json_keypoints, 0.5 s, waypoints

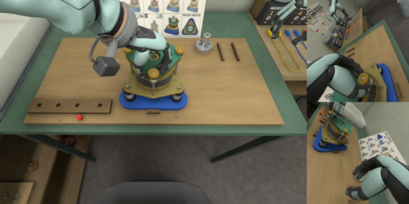R 495 -304 1023, 0 1 -100, 59 81 1, 29, tips 12 18 105, 20 60 105, 6 60 105. L 427 0 985, 1 0 -100, -48 87 -1, 29, tips 14 -18 104, 21 -60 105, 6 -59 105. Base. Head 0 46. Camera 202 -1 1239, 49 0 -87, 0 -100 0
{"right": {"points": [495.1, -304.4, 1143.4, 480.8, -323.7, 1023.3, 509.6, -283.7, 1023.5], "thumb": [12.2, 18.2, 104.8], "index": [19.9, 59.8, 105.1], "middle": [5.7, 60.2, 105.3]}, "left": {"points": [426.0, 0.8, 1105.0, 414.8, 21.9, 984.9, 438.7, -21.1, 985.2], "thumb": [13.9, -17.9, 104.2], "index": [20.6, -60.0, 105.4], "middle": [5.9, -59.4, 104.7]}, "base": [0.0, 0.0, 0.000], "head": [0.000, 0.799]}

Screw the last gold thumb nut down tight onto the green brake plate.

{"right": {"points": [495.0, -304.4, 1143.4, 480.7, -323.6, 1023.3, 509.5, -283.7, 1023.5], "thumb": [12.3, 18.1, 104.8], "middle": [4.9, 59.9, 105.2]}, "left": {"points": [423.1, -1.2, 1104.0, 409.6, 14.0, 984.0, 436.8, -16.8, 984.1], "thumb": [12.3, -22.5, 104.2], "index": [19.6, -55.0, 105.4], "middle": [5.9, -55.5, 104.7]}}
